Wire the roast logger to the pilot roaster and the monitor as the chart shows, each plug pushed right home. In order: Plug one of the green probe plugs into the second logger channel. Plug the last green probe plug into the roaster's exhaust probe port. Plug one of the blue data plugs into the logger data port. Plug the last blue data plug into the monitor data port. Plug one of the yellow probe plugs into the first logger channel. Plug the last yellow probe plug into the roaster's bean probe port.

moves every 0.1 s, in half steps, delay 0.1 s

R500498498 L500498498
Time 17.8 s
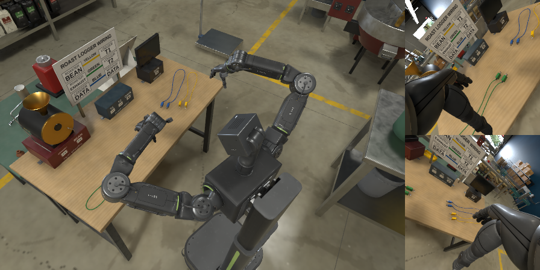C552 R532717510500600500433500574081t513490603i518589604m503589605r489590602l476588586e620683469 L450743442500600500568500426081t513510603i518411604m503410605r489410602l476412586e437706354

R500494498 L500494498
R500484498e498486501 L500484498e500486502
R501470496e498470501 L500470498e500472502
R501454496e498454501 L503454497e500456502
R503440497e496446499 L503440497e501446502
R503436497e496444499 L501436496e501444502
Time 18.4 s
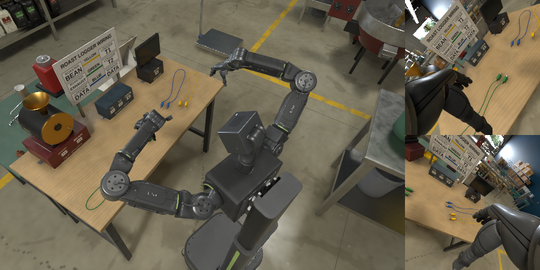C552 R532711509500600500433500574081t513490603i518589604m503589605r489590602l476588586e620677469 L450737442500600500568500426081t513510603i518411604m503410605r489410602l476412586e438700354

R502436499e496444499 L500436498e501444502
R500442498e496444501 L500442498e500448502
R500444498e496444501 L500446498e500446502
R501448496e498446501 L500448498e500448502
R501448496e498446501 L500448498e500448500
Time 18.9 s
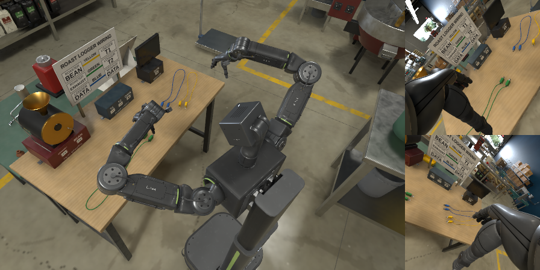C552 R532699510500600500433500574081t513490603i518589604m503589605r489590602l476588586e619665468 L450724442500600500568500426081t513510603i518411604m503410605r489410602l476412586e438688354

R501446496e498448501 L501446496e500448502
R500446498e498446501 L501448496e500448502
R500446498e498446501 L501446496e500446502
R500448498e498446501 L500448498e500448502
R501454496e500448502 L500454498e500450502
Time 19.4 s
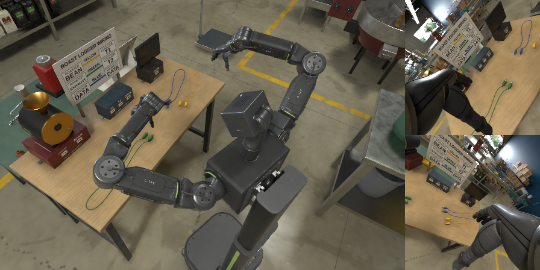C552 R532687510500600500433500574081t513490603i518589604m503589605r489590602l476588586e619654468 L450713442500600500568500426081t513510603i518411604m503410605r489410602l476412586e438677354

R503468497e499460504 L502468499e498462501
hold
hold
R500498498
hold
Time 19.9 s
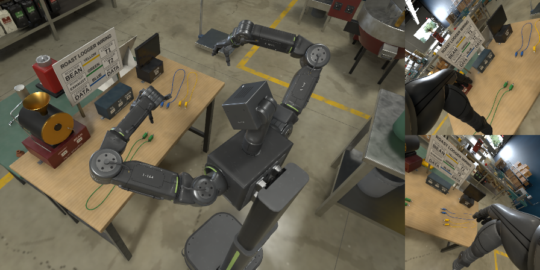C552 R533683509500600500433500574081t513490603i518589604m503589605r489590602l476588586e620649469 L450709442500600500568500426081t513510603i518411604m503410605r489410602l476412586e437672354

hold
hold
hold
B504501497
B513503492
B524505485
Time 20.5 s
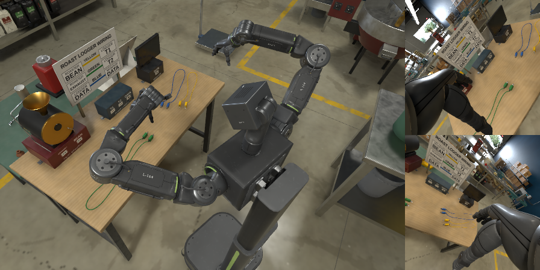C552 R533682510500600500433500575081t513490603i518589604m503589605r489590602l476588586e619649469 L450708443500600500567500426081t513510603i518411604m503410605r489410602l476412586e436672356

B534506479
R490502506 B542508473
B549509469
B553510466
B555509465
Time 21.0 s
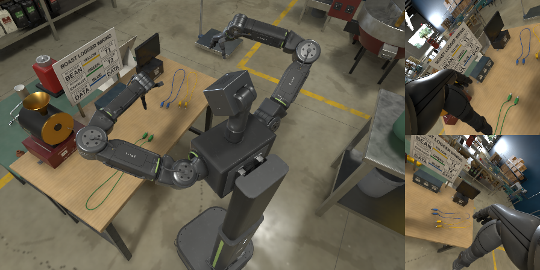C552 R528683527500600500441500581081t513490603i518589604m503589605r489590602l476588586e610649477 L439709469500600500559500420081t513510603i518411604m503410605r489410602l476412586e417672382

B554509466
B551509468
B545509471
B537507476
B528505482
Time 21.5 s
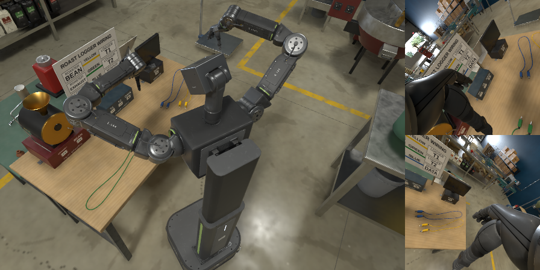C552 R525683546500600500450500587081t513490603i518589604m503589605r489590602l476588586e603649486 L431709497500600500550500414081t513510603i518411604m503410605r489410602l476412586e400672413

B518503488
B508502495
hold
hold
hold
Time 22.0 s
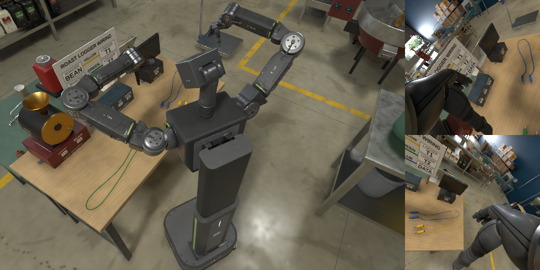C552 R526682548500600500452500588081t513490603i518589604m503589605r489590602l476588586e602649488 L430708501500600500548500413081t513510603i518411604m503410605r489410602l476412586e397672419

hold
hold
hold
hold
L501496494
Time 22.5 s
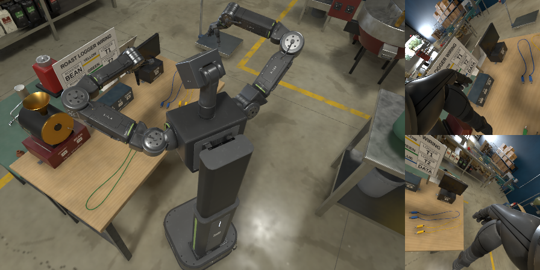C552 R526683549500600500452500588081t513490603i518589604m503589605r489590602l476588586e601649488 L430709502500600500548500413081t513510603i518411604m503410605r489410602l476412586e397672419

hold
hold
hold
hold
hold
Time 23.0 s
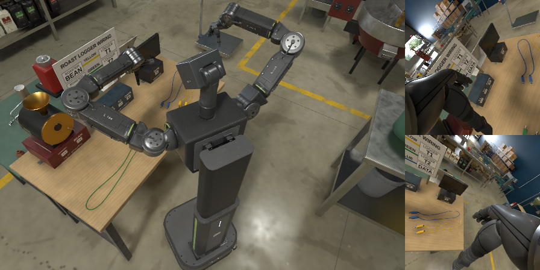C552 R526683549500600500452500588081t513490603i518589604m503589605r489590602l476588586e601649488 L430708502500600500548500413081t513510603i518411604m503410605r489410602l476412586e397672419

Li501500500r500509501l500502501
Lm501500500r500536496l502520506
Li502500500m502500500r502554473l505545497
Lr502545457l506552474
Lr502522461l504534460
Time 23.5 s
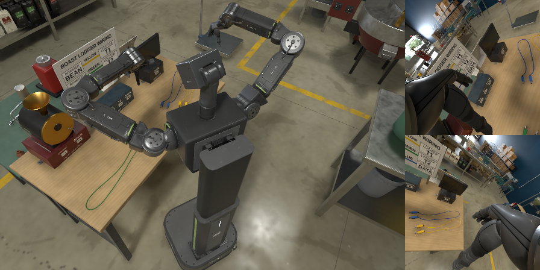C552 R526682548500600500452500588081t513490603i518589604m503589605r489590602l476588586e601649488 L430708502500600500548500413081t513510603i519411604m505410605r491463579l480456584e397672419

hold
Ll500501487
Li500501500r500499496l500499495
L499508494502498499500t500494501i500509501m500506500
L498524489505496497500t500489501i500514501m500512500e497498487
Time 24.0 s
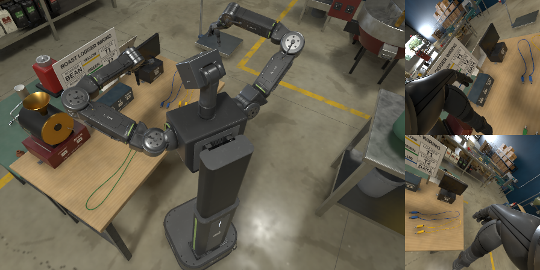C552 R526682548500600500452500588081t513490603i518589604m503589605r489590602l476588586e601649488 L430709502500600500549500413081t513510604i520414605m505412605r491466556l482467551e397672419

L498554481508490492500t500488501i500514501m500512500e494496474
L496584472513484487500t500487500i500512500m500512500e490496463
L494610466517478481500t500488500i500511500m500512500e483516461
L493626459521476480500t500487500i500511500m500512500e476544463
L494634457522476478500t500488500i500505500m500512500e473570467
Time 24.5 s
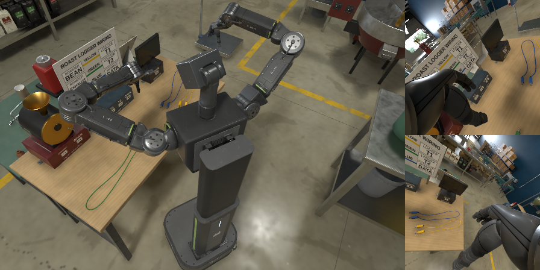C552 R526682548500600500452500588081t513490603i518589604m503589605r489590602l476588586e601649488 L429726497509599510559503419045t513490605i520434606m505431605r491466556l482467550e394674412

L494638457522476478500t500496500i500505500m500505500e471592466
L494638457522474478500t500497500i500503500m500505500
L494638457522474478500t500501500i500502500m500501500
L496638456524474479500t500490498i500505499m500506499r500500499l501500499
L496638456524474479500t500498500i500501500m500501500l501500500e493590470
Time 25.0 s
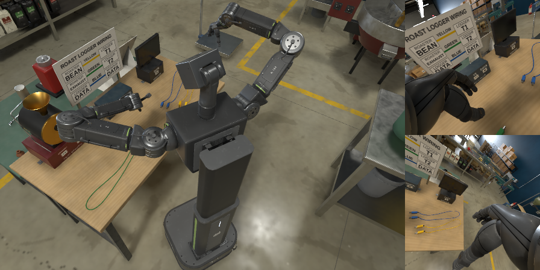C552 R526682548500600500452500588081t513490603i518589604m503589605r489590602l476588586e601649488 L428755490520594528573505432031t513483604i520440605m505439605r491466556l482467550e390694405

L496638458524474479500t500493499i500504499m500504499
L493638459522474478500t500502500i500498500m500498500
L495634460522476478500t500502500
L495630460521476480500
L496610464518480484500e518584476
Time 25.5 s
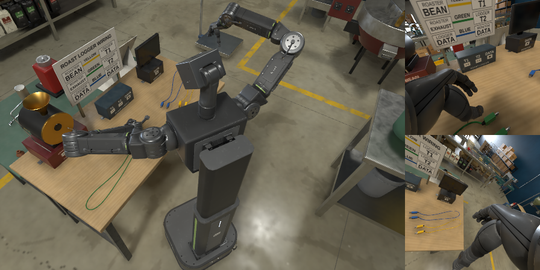C552 R526682548500600500452500588081t513490603i518589604m503589605r489590602l476588586e601649488 L427784482528584547585502447029t513481604i520440605m505439605r491466555l482467550e391713400

L498584473515484489500e518570477
L498552483510490492500e515548481
hold
hold
hold
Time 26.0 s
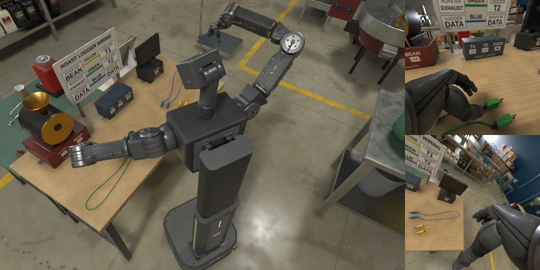C552 R526682548500600500452500588081t513490603i518589604m503589605r489590602l476588586e601649488 L427796479529579555589500454030t513482604i520439605m505439605r491466555l482467550e393722396

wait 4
L501498496
hold
hold
hold
L503502503500498500500
L506508510
L510518517
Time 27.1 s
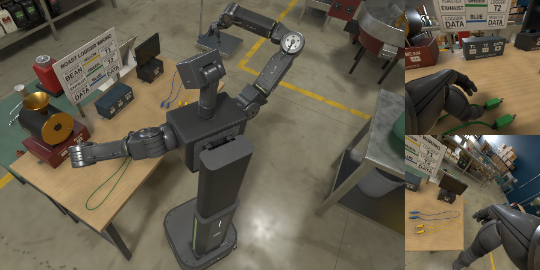C552 R526682548500600500452500588081t513490603i518589604m503589605r489590602l476588586e601649488 L427796479528579555589500454030t513482604i520439605m505439605r491466555l482467550e393723397

L513526524500498502500
L516534528e518540529
L515536530e520542527
L514534526500498500500e520540521
L511528521e516532518
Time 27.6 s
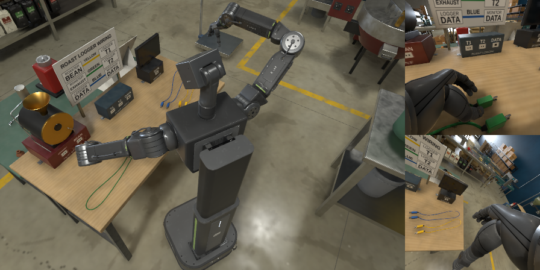C552 R526682548500600500452500588081t513490603i518589604m503589605r489590602l476588586e601649488 L430803485527579555589500455030t513482604i520439605m505439605r491466555l482467550e397730403

L509520514e512526509
L506512508e510520502
hold
hold
hold
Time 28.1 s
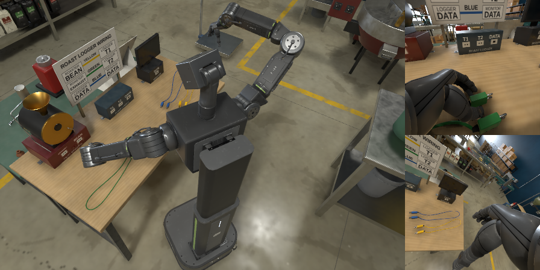C552 R526682548500600500452500588081t513490603i518589604m503589605r489590602l476588586e601649488 L431806487527579555590500456030t513482604i520439605m505439605r491466555l482467550e398734404

Lt500498500i500502500m500502500
Lt500496500i500504500m500504500
hold
Lt500496500i500504500m500504500
Li500504500m500504500
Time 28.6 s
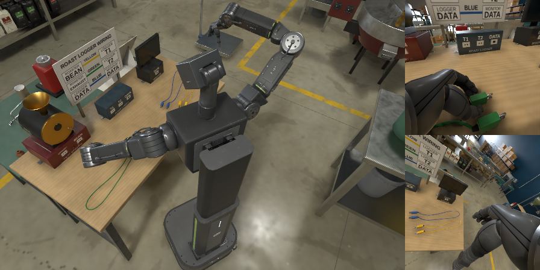C552 R526682548500600500452500588081t513490603i518589604m503589605r489590602l476588586e601649488 L431806487527579555590500456022t513478604i520443605m505443605r491466555l482467550e398734404

Lt500497500i500504500m500504500
Lt500497500i500504500m500504500
Li500504500m500504500
Lt500497500i500504500m500504500
Lt500497500i500504500m500504500
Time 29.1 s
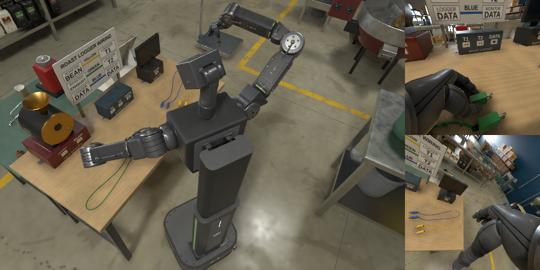C552 R526682548500600500452500588081t513490603i518589604m503589605r489590602l476588586e601649488 L431806487527579555590500456012t513474604i520449605m505449605r491466555l482467550e398734404

Lt500497500i500505500m500504500
Lt499500500i500501500m500501500
Lt500493498i499503499m500503499
Lt501485495i499505497m500505497r500500497l500500498
Lt502481493i498508497m499508496
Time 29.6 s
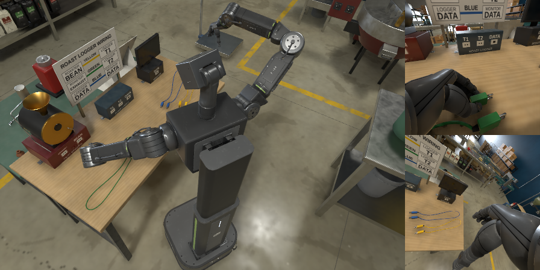C552 R526682548500600500452500588081t513490603i518589604m503589605r489590602l476588586e601649488 L431806487527579555590500456009t513473604i520451605m505451605r492466555l482467549e398734404

Lt502483494
Lt502483494i498509497m499509496r500500498l500500498
Lr500500498
Lr500500498l501500498
Lm500508496r500500498l501499498
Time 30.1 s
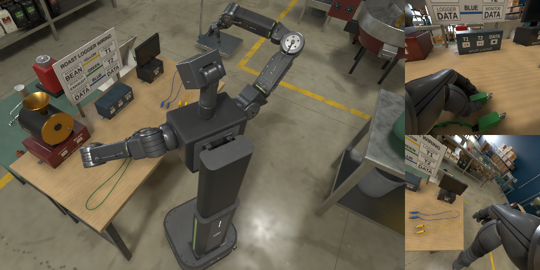C552 R526682548500600500452500588081t513490603i518589604m503589605r489590602l476588586e601649488 L431806487527579555590500456008t513472604i519451605m505452605r492466550l482466545e398734404

hold
L500494498r500500498l500500498
L500484498
L500466500500500498500
L497446503501498496500
L494432509503492488500r500499499l500499499
L488426516507486481500
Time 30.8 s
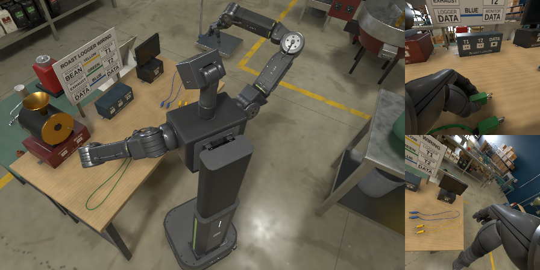C552 R526682548500600500452500588081t513490603i518589604m503589605r489590602l476588586e601649488 L431800488528578555590499456008t513472604i519451605m505452605r492467549l482466544e397730402

L482432523509480471500
L478442530510476465500
L478460532511474463500
L478476534513472462500t501483494r500499499e506514493
L478488534513472462500e515532489
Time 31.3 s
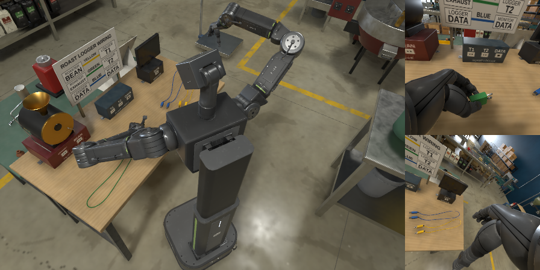C552 R526682548500600500452500588081t513490603i518589604m503589605r489590602l476588586e601649488 L427787494534568565594481470008t513472604i519451605m505452605r492466548l482465543e395727400

L478496534514472460500e520544486
L478500534512472460500e523548489
L478502532511470462500e527550492
L478502532511470462500e530552495
L480502534513470462500e533552498
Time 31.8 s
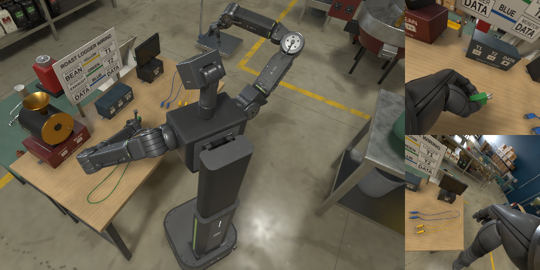C552 R526682548500600500452500588081t513490603i518589604m503589605r489590602l476588586e601649488 L422786502537551578589456487008t512472604i519451605m505452605r492465547l482465543e400737398

L478502534513472462500e537554499
L480502534513472462500e541556501
L480502532513472462500e546558505
L480502532513470462500e551560510
L480502534511470462500e556560513
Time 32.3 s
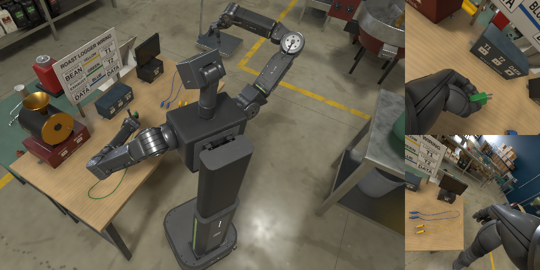C552 R526682548500600500452500588081t513490603i518589604m503589605r489590602l476588586e601649488 L418786510532534589574433499008t512472604i519451605m505452605r492465547l482465543e408748398

L480502534511470462500e561558519
L480502534511472462500e566556524
L481502535514470460500e569554529
L481502535514470460500e574552536
L481502535513470462500e577548541
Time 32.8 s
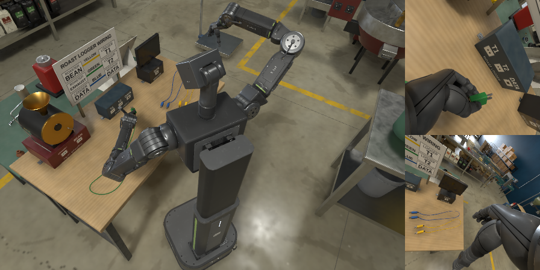C552 R526682548500600500452500588081t513490603i518589604m503589605r489590602l476588586e601649488 L413786518520518596552415506008t512472604i519451605m505452605r492465547l482465543e422760403

L481500535511472462500e579540548
L483500535511472462500e582534554
L483506535511470462500e573524556
L483516535511470462500e557514555
L481526537511472463500
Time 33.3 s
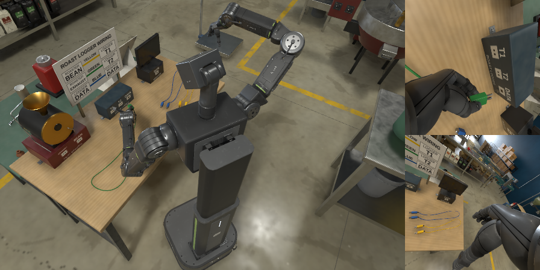C552 R526682548500600500452500588081t513490603i518589604m503589605r489590602l476588586e601649488 L408787526503507600524403506008t512472604i519451605m505452605r492465547l482465543e437767413

L479534536512474466500
L476540533509478471500
L472540530507484479500
L472534524503490486500
L475526517501494494500
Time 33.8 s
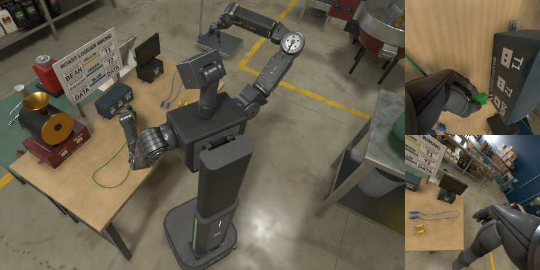C552 R526682549500600500452500588081t513490603i518589604m503589605r489590602l476588586e601649488 L403795533488501599501400501008t512472604i519451605m505452605r492465547l482465543e440765423

L482516508
hold
hold
hold
hold
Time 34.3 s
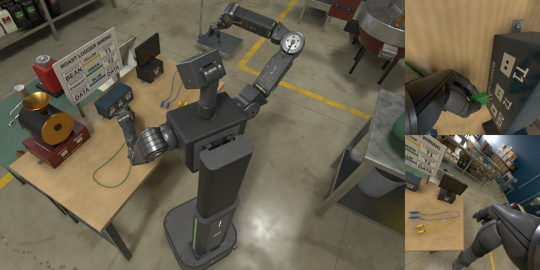C552 R526682548500600500452500588081t513490603i518589604m503589605r489590602l476588586e601649488 L400798535486501599500400501008t512472604i519451605m505452605r492465547l482465543e439763425

L494498501
L487498503498500501500
L482498506496498501500
L480498508496498501500
L480498508
L482498508
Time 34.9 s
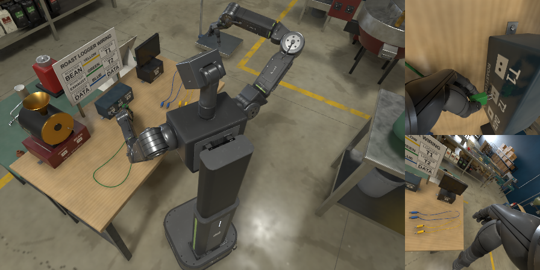C552 R526682549500600500452500588081t513490603i518589604m503589605r489590602l476588586e601649488 L396798537485503599500400503008t512472604i519451605m505452605r492465547l482465543e437761428

L485498505
L489498504
hold
hold
L496498501
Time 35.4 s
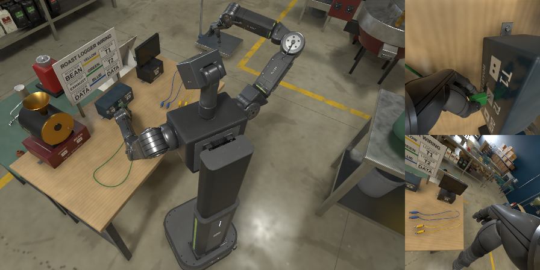C552 R526682548500600500452500588081t513490603i518589604m503589605r489590602l476588586e601649488 L394798538485503599500400503008t512472604i519452605m505452605r492465547l482465543e436760430

hold
hold
hold
L498496500t503477490i499512495m500512494r499499500
L496496501t503475489i498513494
L491496502i498514494m499513493
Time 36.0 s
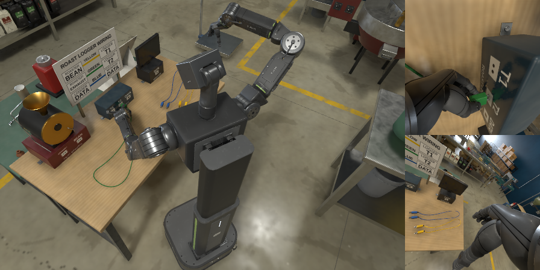C552 R526682548500600500452500588081t513490603i518589604m503589605r489590602l476588586e601649488 L394798538485503599500400503007t512472604i520452605m506452605r491464547l482465543e436759430

L488494505t503475489
L486494505
L488494505
L486496507
L486498507
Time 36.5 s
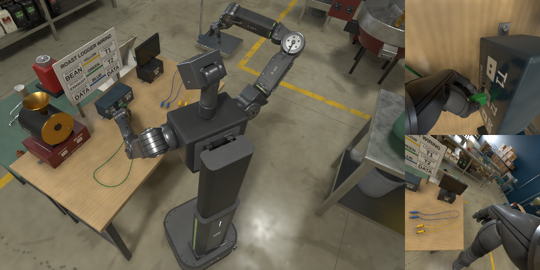C552 R526682548500600500452500588081t513490603i518589604m503589605r489590602l476588586e601649488 L393798538485503599500400503007t511472604i520452605m504452604r491464547l482465543e435758432

L486496507
L488496507t505474489m501512494
L488494505
L488496507
L486496507
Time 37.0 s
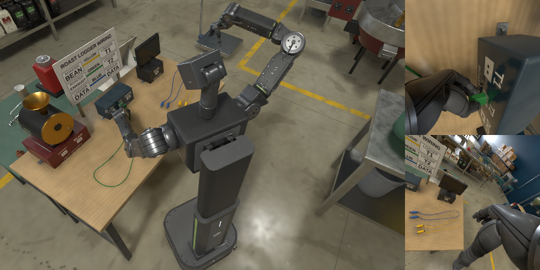C552 R527682548500600500452500588081t513490603i518589604m503589605r489590602l476588586e601649488 L392798539486503599500400503007t511472604i520452605m507452604r491464547l482465543e434757433

hold
hold
L493496503
L500494498
L505496495
L510496492
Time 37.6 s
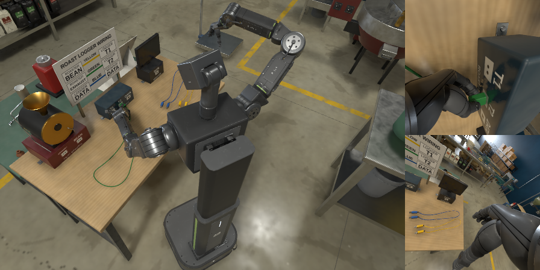C552 R526683549500600500452500588081t513490603i518589604m503589605r489590602l476588586e601649489 L392798539485503599500400503007t511471604i520452605m507452605r491464547l482465543e435758432

hold
hold
hold
Lt502475488m497513493
hold
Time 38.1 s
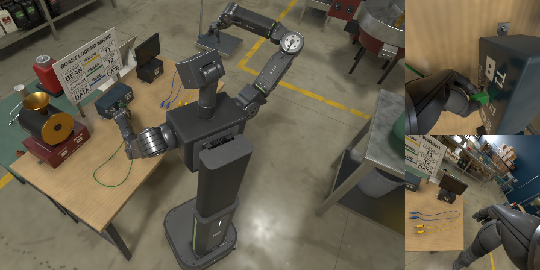C552 R525683549500600500452500588081t513490603i518589604m503589605r489590602l476588586e601649488 L393798539485503599500400503007t513471604i520451605m508451605r491464547l482465543e435759431

hold
L503496497
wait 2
Lt501476489m497514493
L503498497t500485494i498509496m498509496
Lt500497499i500502499m500502499
Lt501501500i500499500m502499500
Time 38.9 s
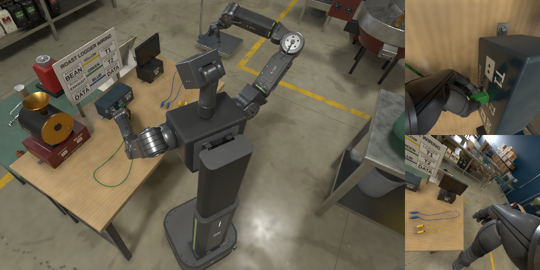C552 R526682548500600500452500588081t513490603i518589604m503589605r489590602l476588586e601649488 L393798539485503599500400503008t512471604i520451605m505451605r491464547l482465543e435759431

Lt501501500i500499500m501498500
Lt500502500i500498500m501498500
Lt500502500i500498500m500498500
Lt499507500i500492499m500493499r500500501l500500501
Li499492500m499492500r501503503l500501503
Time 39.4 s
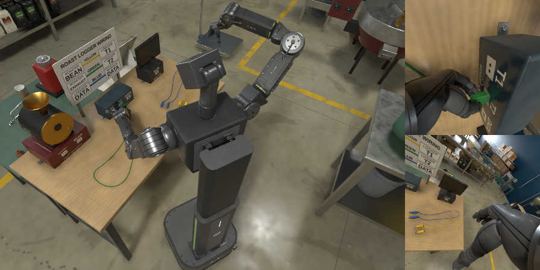C552 R526682548500600500452500588081t513490603i518589604m503589605r489590602l476588586e601649488 L393797539485503599500400503014t513474604i521447606m507447606r491464547l482465543e435759431

Li499494500m499494500r500502505l501502504
Lt500503500r500501503l501501504
L502498492m499500500r500500502l500500503
L506498485m499500500r500500502l500500503
L509494471l500501502
